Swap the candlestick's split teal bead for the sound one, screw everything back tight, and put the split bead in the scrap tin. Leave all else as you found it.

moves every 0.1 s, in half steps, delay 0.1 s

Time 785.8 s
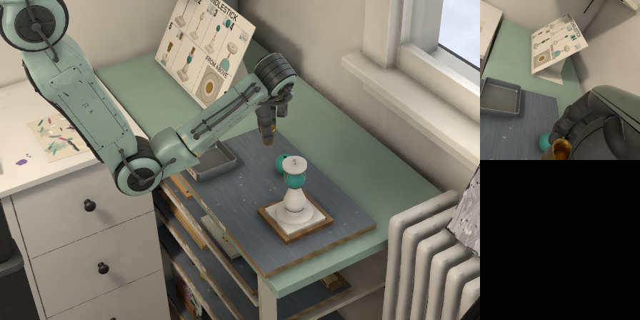C538 R501778629500600499504501600022t519535649i531575650m508577650r487552567e432754569

R477584520500526500500
R487596510501522498500
R492600504501518498500
R495600503501516498500
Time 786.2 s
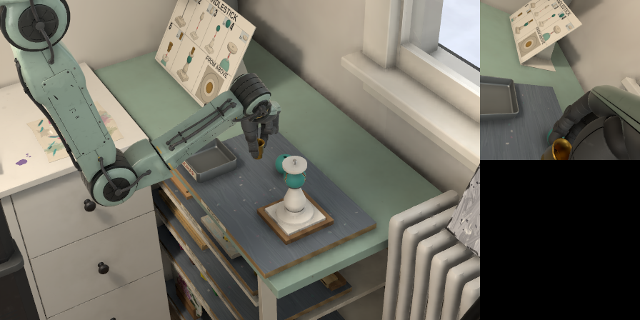C538 R496792634499600499523501597022t519535649i531575650m508577650r487552567e419757565

R495598503501516498500
R495594503501516498500
R495574503501512498500
R496552502498508499500
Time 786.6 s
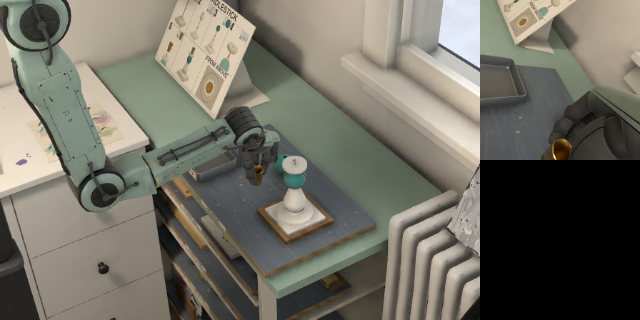C538 R495813635499600500536500593022t519535649i531575650m508577650r487552567e414758563

R498528499
R500510500501502498500
hold
hold
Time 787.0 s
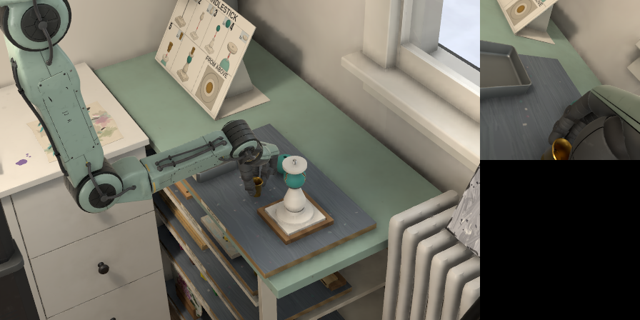C538 R494823635500600500541500591022t519535649i531575650m508577650r487552567e413758562

hold
R501506498t501515496i498493498m500493497
R501512498t501513497m500494498
R500516500t501512497i498494498
